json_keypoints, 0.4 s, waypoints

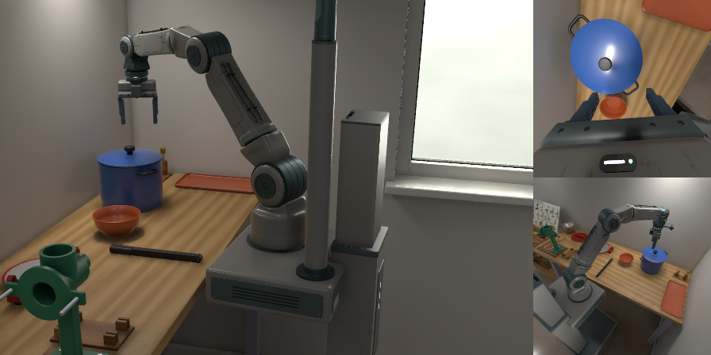R 595 -256 1142, -1 0 -100, -91 -42 1, 86. Base. Camera -390 1454 1590, 30 -90 -31, -95 -32 1
{"arm": {"points": [595.8, -255.8, 1262.2, 643.2, -234.3, 1141.8, 547.0, -278.5, 1142.6]}, "base": [0.0, 0.0, 0.000]}

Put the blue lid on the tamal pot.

{"done": true}
